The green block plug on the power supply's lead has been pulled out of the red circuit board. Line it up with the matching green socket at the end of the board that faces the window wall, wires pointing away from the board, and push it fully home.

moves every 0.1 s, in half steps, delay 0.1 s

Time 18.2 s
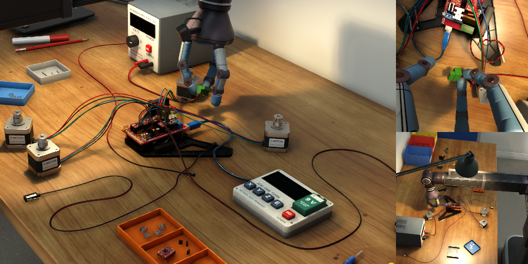C529 R505632528490598485457509590036t500442647i508504647m491505647e493571520

R498496488483534484500
R498494488484534486500
R498494488486536488500
R498494486486536490500
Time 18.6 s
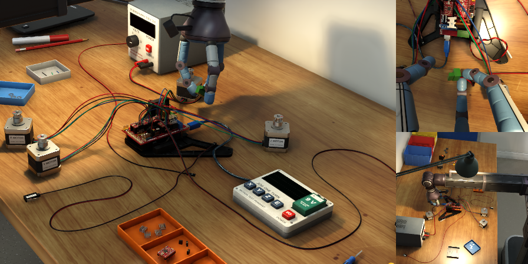C529 R505631525495597477477521595036t500442647i508504647m491505647e490571522

R498494486486538490500
R496494488487538492500
R496494488487540494500
R496492487489540494500m503499498
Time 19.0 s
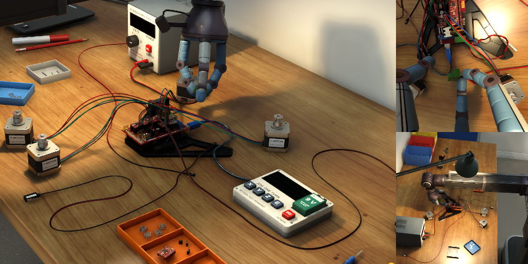C529 R505630523495596471501529596036t500442647i509505647m491505647e489571524

R496492487489540496500m505498497
R494492487489542496500m506497497
R494494489489542498500m507497497
R494496489492544499500
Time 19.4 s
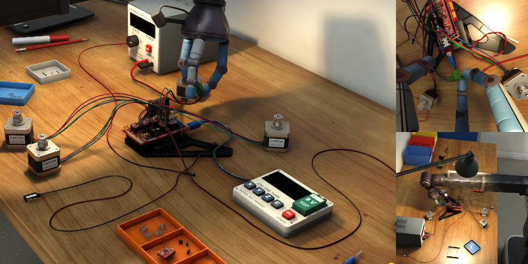C529 R504629521490594467525535590035t500442647i509504647m493504646e491571524

R494496491496544501500m505498498
R494498491498544500500m501499499
R495498493500542500500m499500500
R495500493500542500500
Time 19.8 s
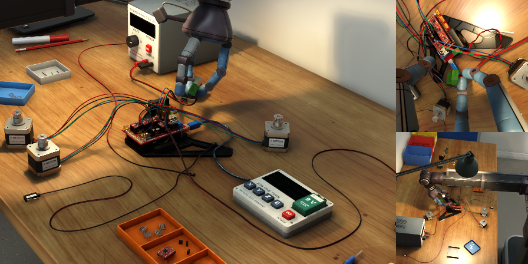C529 R503629519481593468548537580035t500442647i510504648m493504647e495571523

R495500493500542500500
R494500491500544500500
R495500493500544500500m502499499
R495500493500544502500m503499498
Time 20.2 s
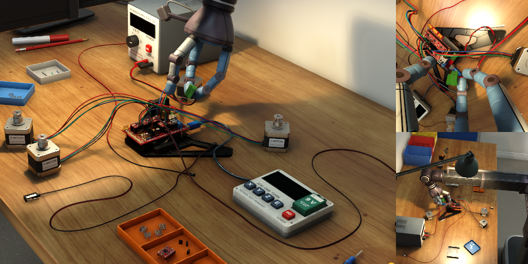C529 R501629518474593474566537565036t500442647i509504648m492504647e498571519

R495500495500542502500m504498498
R497500494500540500500m505498497
R497500496500528500500
Rm504498498
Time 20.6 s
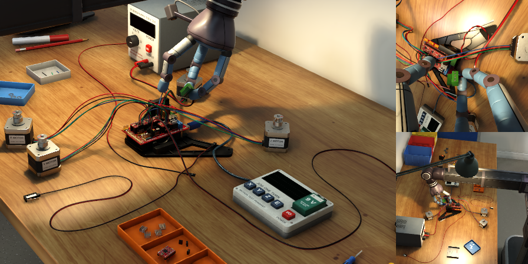C529 R500629517468593481580537547035t500442647i510504648m494504646e500571514

Rm501499500
Rm500500501
hold
hold
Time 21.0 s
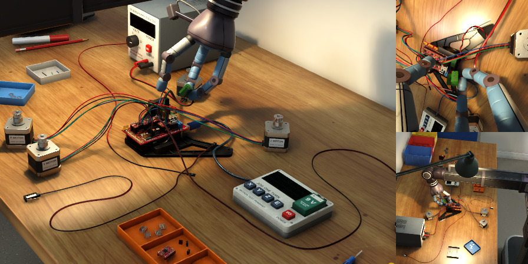C529 R500629517467593483582537544035t500442647i510504648m493504647e501571513

Rm501499499
Rm502499498
Rm503499497
Rm503498497
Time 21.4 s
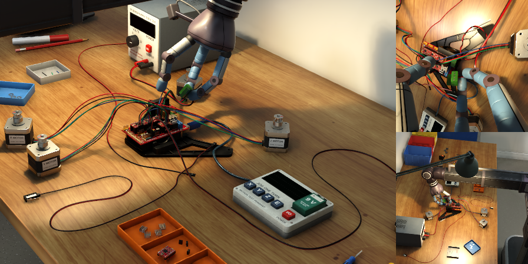C529 R500629517467593483582537544035t500442647i510504648m493504647e501571513

Rm503498497
Rm503498498
Rm502498499
Rm501499501
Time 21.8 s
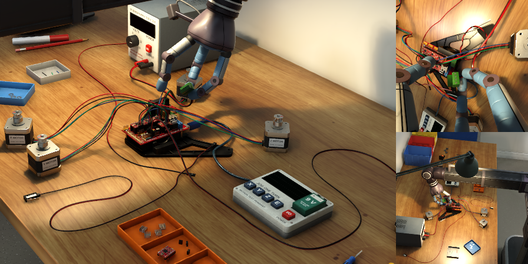C529 R500629517467593483582537544035t500442647i509503647m493504645e501571513

Rm500500501
Rm501500501
hold
Rm503499500
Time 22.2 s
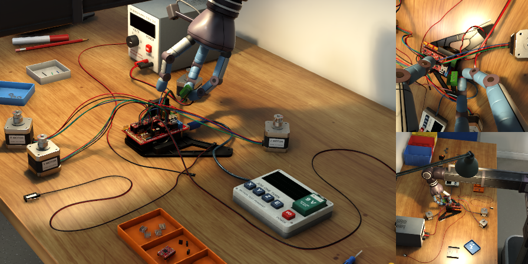C529 R500629517467593483582537544036t500442647i510504648m492505648e501571513

Rm504498499
Rm504498497
Rm504498496
Rm502499497
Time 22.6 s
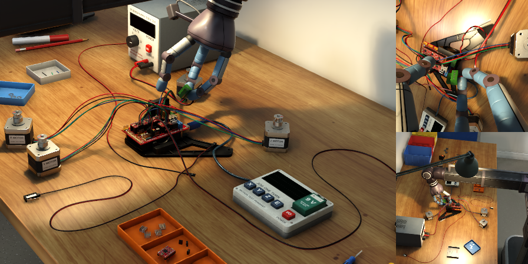C529 R500629517467593483582537544035t500442647i510503648m494504647e501571513

Rm500500499
Rm500500501
hold
hold
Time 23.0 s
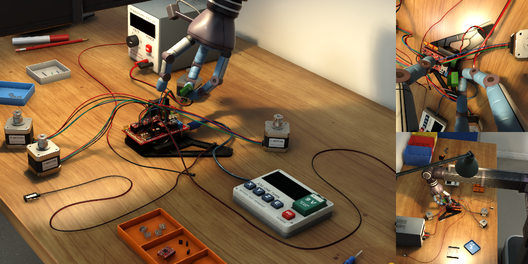C529 R500629517467593483582537544036t500442647i510504648m492505647e501571513

Rm502498499
Rm503498498
Rm504497497
Rm504497497
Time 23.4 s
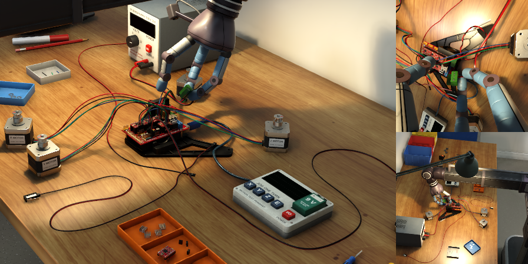C529 R500629517467593483582537544035t500442647i510504648m493504647e501571513

Rm503497497
Rm501499499
Rm500500501
hold
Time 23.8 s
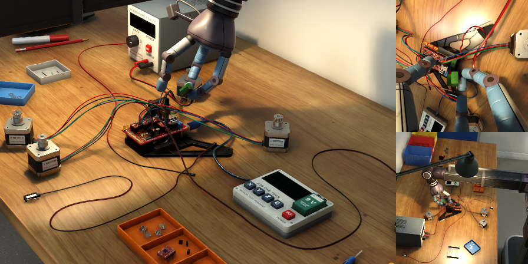C529 R500629517467593483582537544035t500442647i509503647m493504646e501571513

hold
Rm502500499
Rm503499498
Rm503499497
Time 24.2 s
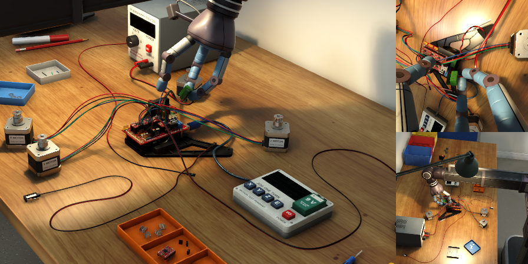C529 R500629517467593483582537544035t500442647i510503648m492504647e501571513

Rm503499496
hold
Rm501499499
Rm501499501
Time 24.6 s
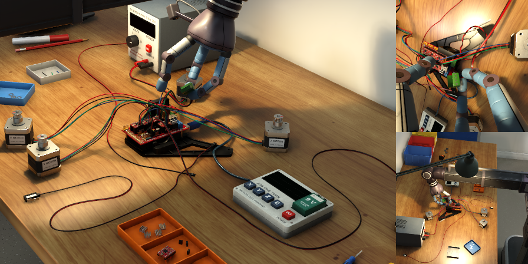C529 R500629517467593483582537544035t500442647i509503647m493505645e501571513

Rm500499501
Rm501499501
Rm503498500
Rm504498500
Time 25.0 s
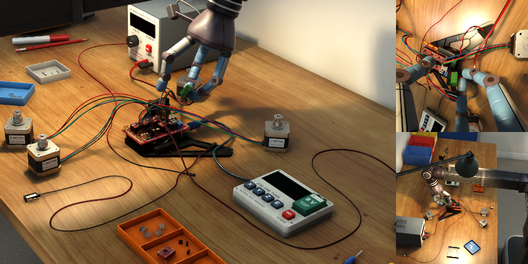C529 R500629517467593483582537544036t500442647i509503647m492505647e501571513

Rm505497499
Rm505498498
Rm504498497
Rm501500498
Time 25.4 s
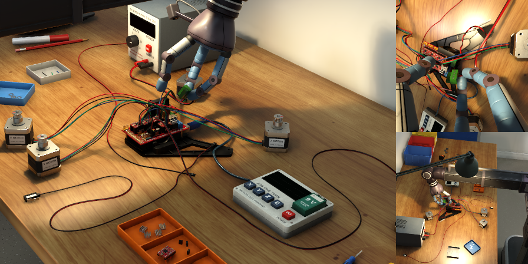C529 R500629517467593483582537544034t500442647i510503648m494504647e501571513

Rm499500499
hold
hold
hold
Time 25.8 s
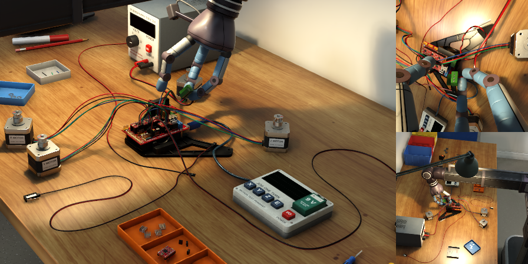C529 R500629517467593483582537544035t500442647i510503648m492504647e501571513

Rt500497500m502499499
Rt500491501m503498498
hold
Rt500492500m504498497
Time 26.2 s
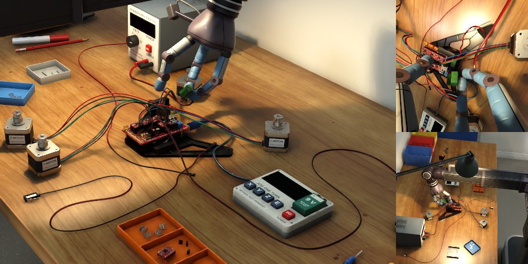C529 R500629517467593483582537544039t500436647i509503648m493504647e501571513

Rt500492500m504498498
Rt500492499
Rt500492499m501499500
Rt500494499m500499500
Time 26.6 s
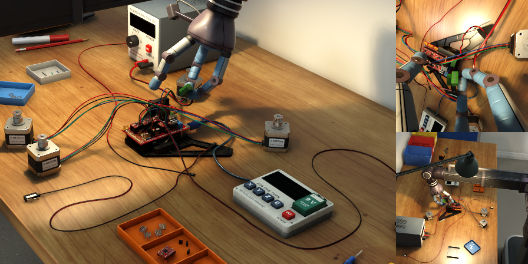C529 R500629517467593483582537544045t500426647i509503647m493504646e501571513

Rm500499500
Rt500498500m501500500
Rt500499500
Rm502499499
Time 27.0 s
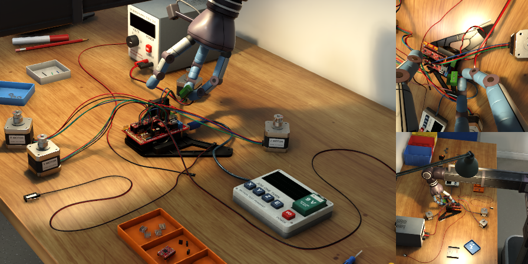C529 R500629517467593483582537544049t500421646i509503647m492505647e501571513

Rm503499498
Rm504498497
Rm504498497
R501500504500494500500
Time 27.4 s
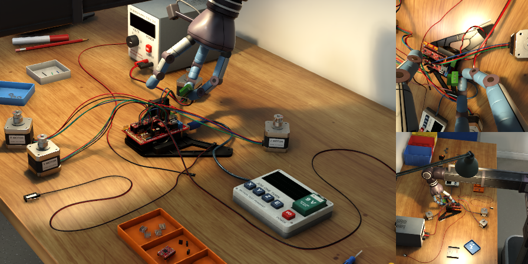C529 R500629517467593483582537544049t500420646i509503647m493504646e501571513

R499498508500486500500m501499500
R500498510498484500500m500500501
hold
hold
